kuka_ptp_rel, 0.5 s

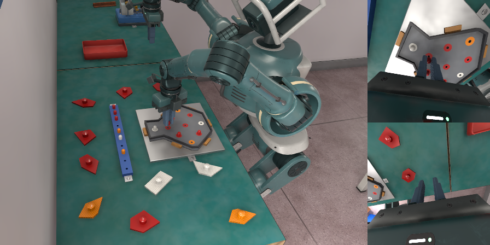R joints 147 82 -121 117 -71 110 -144, 329 -383 172, 0 0 -100, 1 -100 0, 22. L joints 130 7 -123 112 -57 56 13, 346 3 50, 0 1 -100, -94 -35 0, 10. Torso joints 252. Base. Camera 588 813 762, -26 -72 -64, -96 28 8

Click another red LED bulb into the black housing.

R: PTP_REL {A1 -0.07, A2 0.05, A3 -0.06, A4 0.08, A5 -0.09, A6 -0.10, A7 0.01}
L: PTP_REL {A1 -0.23, A2 -1.29, A3 -1.90, A4 0.22, A5 -0.30, A6 -2.44, A7 0.11}
L: GRIP(0.0)
SET_torso({t1 0.9})
